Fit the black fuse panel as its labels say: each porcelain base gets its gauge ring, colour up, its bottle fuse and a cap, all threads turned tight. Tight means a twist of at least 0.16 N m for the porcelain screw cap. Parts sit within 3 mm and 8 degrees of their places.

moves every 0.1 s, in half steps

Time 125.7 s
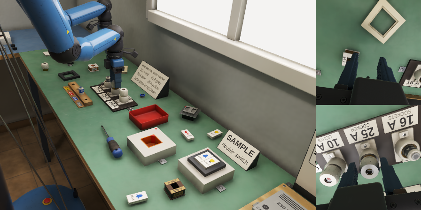C529 R460639544500600500446500584045e431571470 L440625614500600500553500415038e386571555

R500498500500396500460
R500498500500436500460
R500500500500480500460
hold
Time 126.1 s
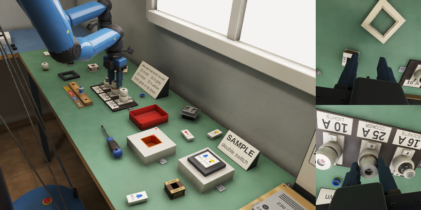C529 R460639544500600500418500557034e431571470 L440625614500600500553500415038e385571555

R502500498500500500465
hold
hold
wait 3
R502500498500534500500
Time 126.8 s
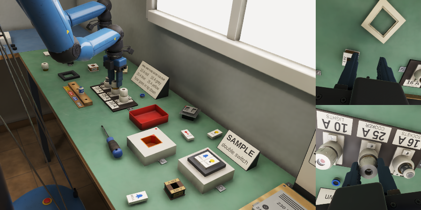C529 R460639544500600500418500557034e431571470 L440625614500600500553500415038e385571555

R502500498500570500500
R502500498500592500500
R502500498500606500500
R502500498500612500500
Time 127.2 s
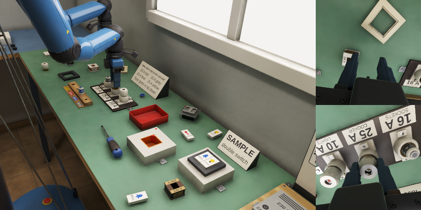C529 R460639544500600500469500595034e431571470 L440625614500600500553500415038e386571555

R502500498500612500500
R502500498500612500500
R502500498500612500500
R502500498500614500500
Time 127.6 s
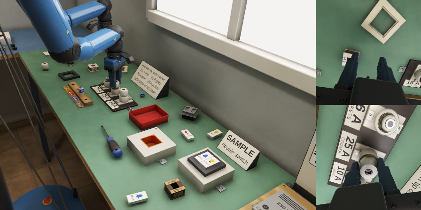C529 R460639544500600500551500586034e431571470 L440625614500600500553500415038e386571555

R502500498500614500500
R502500498500612500500
R502500498500612500500
R502500498500614500500
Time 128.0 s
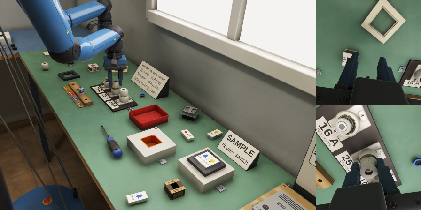C529 R460639544500600500598500518034e431571470 L440625614500600500553500415038e385571555

R502500498500612500500
R502500498500612500500
R502500498500614500500
R502500498500614500500
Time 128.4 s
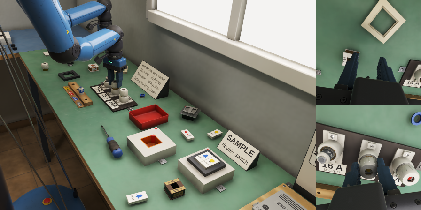C529 R460639544500600500578500437034e431571470 L440625614500600500553500415038e385571555

R502500498500612500500
R502500498500612500500
R502500498500614500500
R502500498500612500500
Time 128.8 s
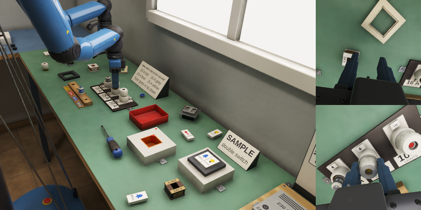C529 R460639544500600500504500400034e431571470 L440625614500600500553500415038e386571555

R502500498500612500500
R502500498500614500500
R502500498500614500500
R502500498500612500500
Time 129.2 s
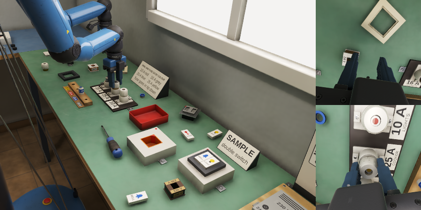C529 R460639544500600500427500431034e431571470 L440625614500600500553500415038e386571555

R502500498500612500500
R502498498500614500500
R502498498500606500511
R502498498500566500500
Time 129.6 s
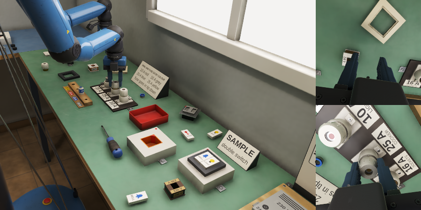C529 R460640544500600500400500507034e431571470 L440625614500600500553500415038e385571555

hold
hold
R500500498500496500500
R500500500500468500500
